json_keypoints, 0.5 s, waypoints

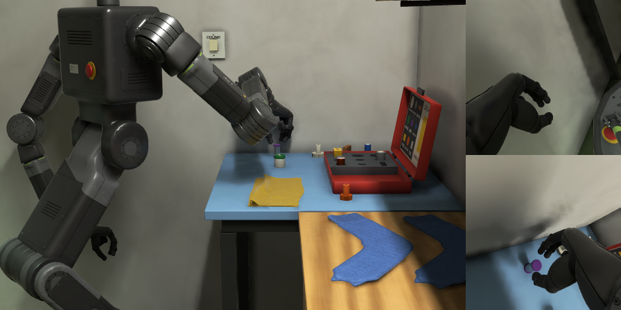R 525 -85 860, 0 0 -100, 100 -5 0, 35, tips 15 22 124, 24 72 125, 6 73 125, -10 40 66, -22 38 59. L 72 255 487, 28 5 -96, -95 -16 -28, 16, tips 15 -31 124, 23 -62 125, 7 -63 125, -10 -40 66, -21 -39 59. Base. Camera -880 -1613 1274, 61 76 -22, 78 -63 -2
{"right": {"points": [525.1, -84.7, 980.5, 497.4, -83.7, 860.5, 552.6, -86.7, 860.4], "thumb": [15.1, 22.1, 123.9], "index": [23.8, 72.1, 125.2], "middle": [6.4, 72.6, 124.9], "ring": [-10.1, 40.5, 66.0], "little": [-21.7, 38.5, 59.1]}, "left": {"points": [38.4, 248.9, 602.6, 54.4, 251.7, 482.3, 88.7, 257.6, 492.5], "thumb": [14.9, -31.3, 124.1], "index": [23.4, -62.3, 125.4], "middle": [6.5, -62.8, 125.4], "ring": [-9.7, -40.1, 65.7], "little": [-21.1, -39.0, 59.5]}, "base": [0.0, 0.0, 0.000]}

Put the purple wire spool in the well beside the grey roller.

{"right": {"points": [524.2, -85.5, 954.8, 496.6, -84.5, 834.8, 551.6, -87.4, 834.7], "thumb": [15.2, 21.9, 123.9], "index": [23.8, 72.1, 125.1], "middle": [6.4, 72.7, 124.8], "ring": [-10.1, 40.5, 66.2], "little": [-21.4, 38.5, 59.1]}, "left": {"points": [38.4, 248.9, 602.5, 54.2, 251.7, 482.2, 88.9, 257.7, 492.5], "thumb": [15.4, -31.2, 124.9], "index": [23.4, -62.4, 124.6], "middle": [6.5, -63.4, 125.8], "ring": [-9.8, -40.1, 65.5], "little": [-21.6, -38.9, 59.5]}}
